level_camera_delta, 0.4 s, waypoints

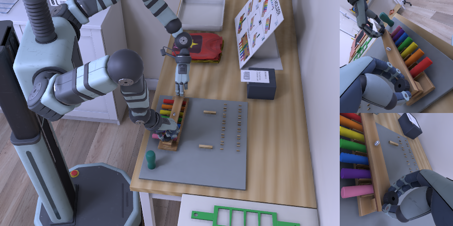R -49 1059 922, -1 100 -1, 90 1 44, 20, tips 13 23 104, 21 56 105, 5 56 105, -8 35 48. L 3 1059 1169, 0 100 0, 6 0 100, 20, tips 13 -22 104, 20 -55 105, 5 -55 105, -8 -35 48. Base. Camera 1908, -3 71 70, 100 4 0

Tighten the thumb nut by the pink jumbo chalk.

R501499501500560499486t502517495i498491498m501490497r500501499 L499499502500560500485t499485495i499508498m500508497r499499499 B500500500
